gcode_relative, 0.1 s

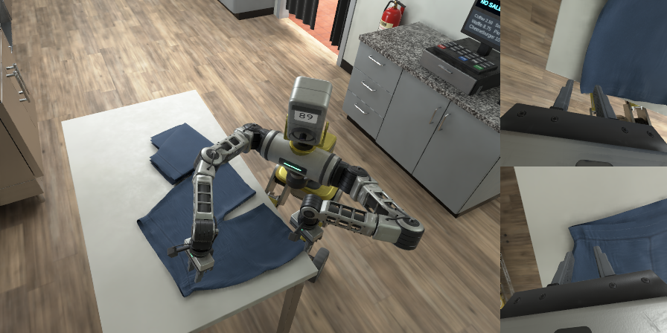R 620 -81 873, 22 -8 -97, -40 -91 -1, 38. L 320 161 870, 0 0 -100, -36 -93 0, 38. Base. Camera 1005 333 1937, -60 -35 -72, -53 85 3

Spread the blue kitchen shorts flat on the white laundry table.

T1 G91 G1 X4.7 Y2.9 Z-1.7 A-0.5 B-0.1 C0.9 S37.7
T2 G91 G1 X0.0 Y0.0 Z-2.0
